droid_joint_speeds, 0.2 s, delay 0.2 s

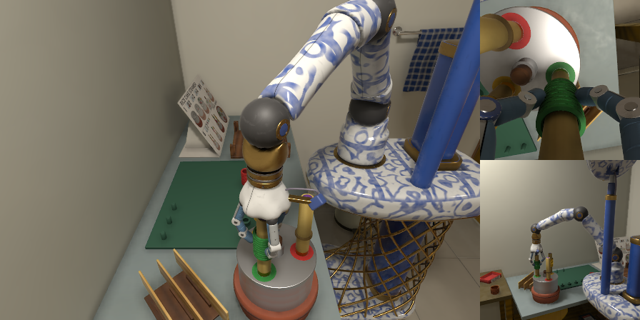R joints -59 34 -10 83 6 64 1, 384 410 267, 0 0 -100, 69 72 0, 36, tips 0 -25 146, 23 13 146, -24 14 146. Torso joints 569. Camera 396 782 692, 6 -84 -54, -100 -4 -5

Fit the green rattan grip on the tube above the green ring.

[0.00, 0.00, 0.00, 0.00, 0.00, 0.00, 0.00, 0.70, 0.000, -0.020, -0.001, 0.014, 0.009, 0.000, -0.017, 0.011, -0.001, 0.001]
